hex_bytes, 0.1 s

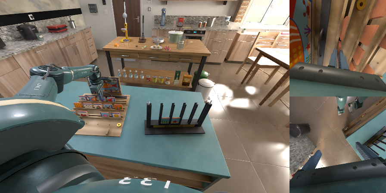R 362 160 20, 0 100 0, -83 0 56, 110. L -307 520 611, 0 100 0, -5 0 -100, 7. Base. Head 34 40. Camera 578, 0 64 76, 100 0 0

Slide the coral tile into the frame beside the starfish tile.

80080080080080080000080080175C800800800FFF800800800800800
